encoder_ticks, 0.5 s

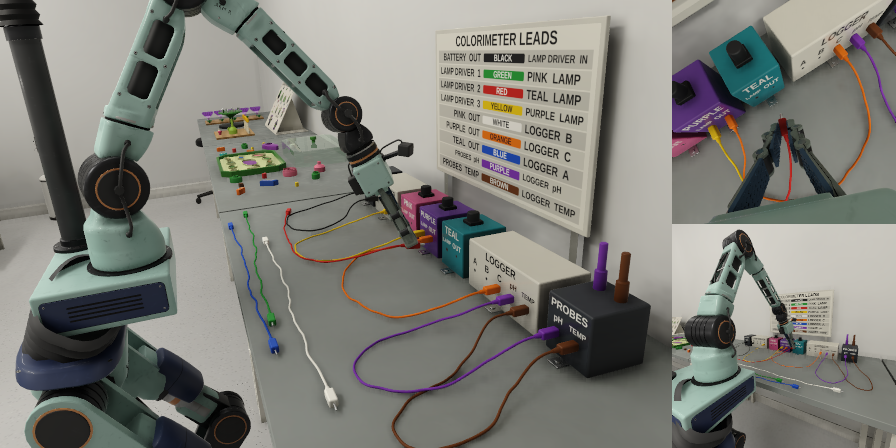R joints -14 24 -17 117 -4 17 22, 567 -47 877, 40 -14 -91, -33 -94 0, 13. Torso joints 282. Base. Camera 161 -967 1266, 25 91 -33, 95 -29 -7
1892,2321,1851,3374,2008,2238,2296,13,282,0,0,2048

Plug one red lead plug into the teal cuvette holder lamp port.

2066,2379,2036,3305,2036,2223,2079,0,282,0,0,2048
